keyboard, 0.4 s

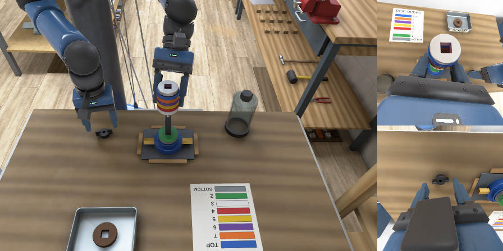R -216 591 502, 0 100 0, 97 0 23, 62. L -24 470 484, -10 70 -70, -99 -1 13, 53. Base. Camera 653, 4 76 65, 100 -6 0

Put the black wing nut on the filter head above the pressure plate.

R> d1 f20 s1 L> d1 f26 x11
